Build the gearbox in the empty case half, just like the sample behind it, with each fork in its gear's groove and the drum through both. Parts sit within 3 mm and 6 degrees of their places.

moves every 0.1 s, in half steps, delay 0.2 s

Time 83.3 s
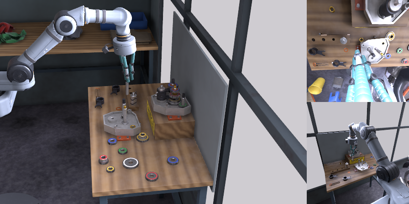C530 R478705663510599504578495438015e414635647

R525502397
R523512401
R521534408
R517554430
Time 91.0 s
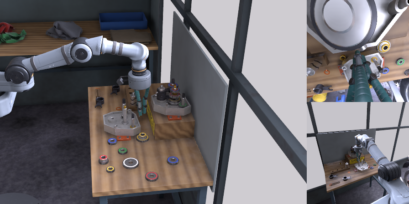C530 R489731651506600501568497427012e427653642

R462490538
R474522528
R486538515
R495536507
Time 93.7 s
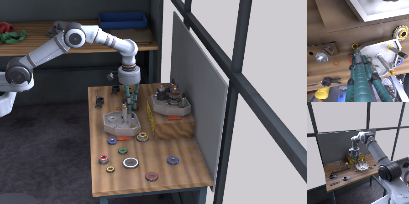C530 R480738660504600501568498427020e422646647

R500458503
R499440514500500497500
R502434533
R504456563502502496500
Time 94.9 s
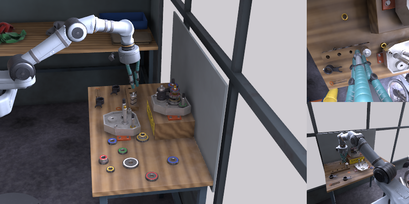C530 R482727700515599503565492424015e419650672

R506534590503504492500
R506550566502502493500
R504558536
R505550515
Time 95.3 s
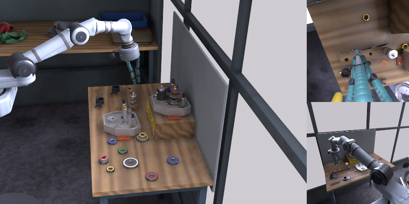C530 R483735719520598503562489422015e418660685

R504534505
R501518502
R500510500502500499500
hold
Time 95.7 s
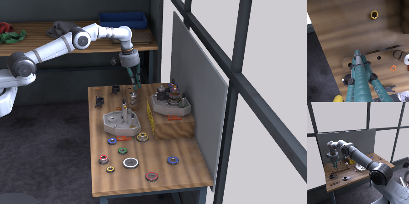C530 R484743721521598503562489422015e419665687

hold
hold
hold
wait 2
R506504500
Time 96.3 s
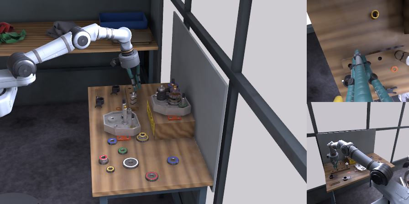C530 R484744721522598504562489422015e419664686

R508508501
R508512501
R507516502
R504520502
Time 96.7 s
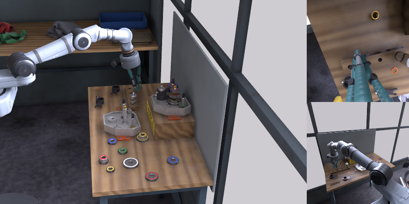C530 R485745721522598504562489422015e420667687

R504520502
R504514502
R503510500
R500504500
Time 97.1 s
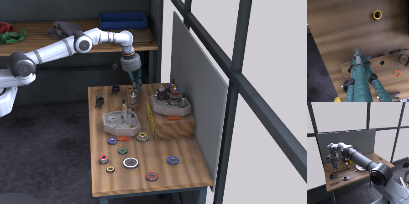C530 R486749721521598504562489422015e420671688

R494500500
R494498500
R496500498
hold
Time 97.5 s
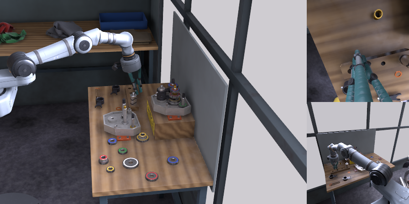C530 R485749721522598504562489422015e420669687

hold
hold
R497500500500500500493
hold
hold
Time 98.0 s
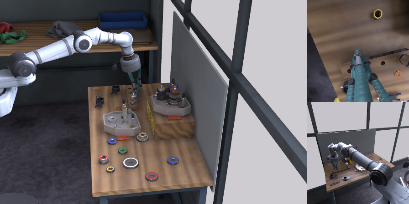C530 R485749721522597504562489422013e420668687

hold
hold
hold
hold
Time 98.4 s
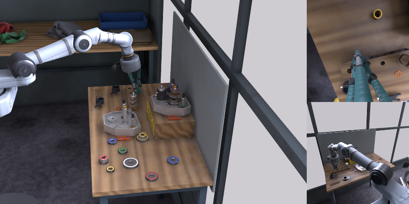C530 R485749721522597504562489422012e420668687

R500498503
R503496503
R504494502
R504496499
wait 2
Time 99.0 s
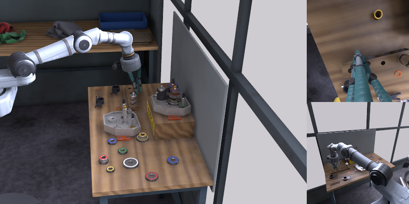C530 R486749722522597504562489422012e420670687

hold
hold
hold
R502500499
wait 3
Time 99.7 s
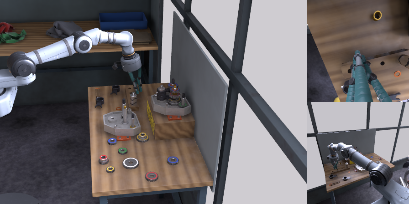C530 R486749721522597504562489422012e420670687

R500476500
R499450498
R488438495
R475440487
R457454471e473414460
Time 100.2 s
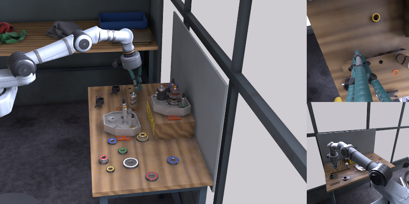C530 R485740721522597504562489422012e419664687

R441470459e466412445
R436478444e462418440
R438476427
R449474412500500506500
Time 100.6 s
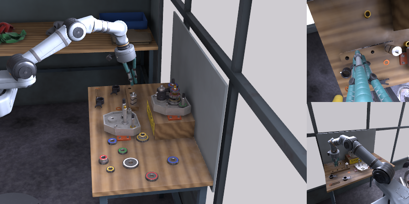C530 R476733714523597504562488422012e411645676

R468474398
R487476393498500504500
R496478390
R500478392498500504500
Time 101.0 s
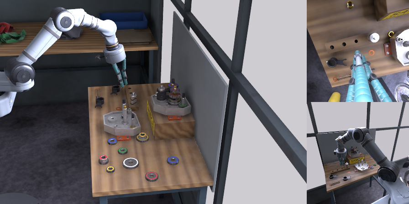C530 R467726692522597504562489422012e404632659

R503478392
R504476391497500503500
R504476391
R503476392
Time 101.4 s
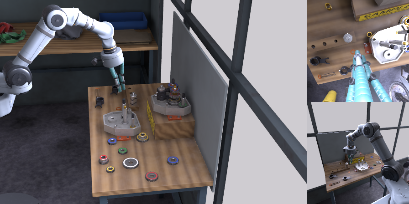C530 R467721668521598504562489423012e401627644

R503476392
R503478392498502501500
R504480394
R505496401497500503500
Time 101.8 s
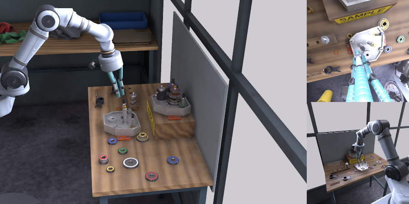C530 R467716648521598503562489423012e398624630

R504526412
R504556436
R501574467500500500500
R499574490
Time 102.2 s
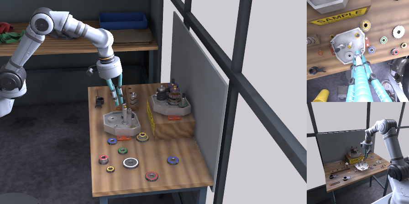C530 R468720626519598502562489423012e399626621

R499554498
R498534501
R500516500
R500508500
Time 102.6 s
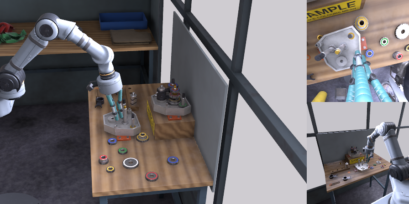C530 R468732624519598502562489423012e404629620

R500504500
hold
hold
hold
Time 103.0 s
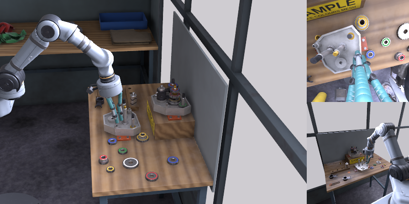C530 R468734624519598502562489423012e404630620

hold
R500504500499500496500
R500508500498500491500
R498512501
R498514501
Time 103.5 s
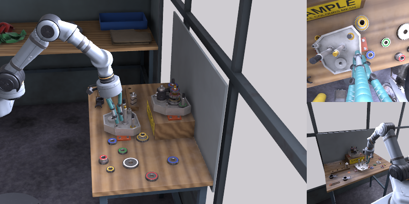C530 R468735624523597501562486423012e403629620

R500516500
R502516499
hold
R500502500
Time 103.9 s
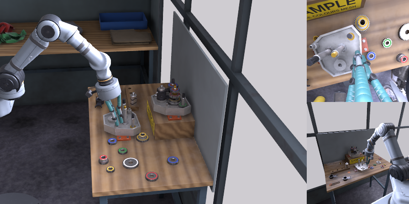C530 R468739625523597501562486423012e405630620

hold
hold
R500500500499500498510
R500500500499500498508
R498500501500500500500
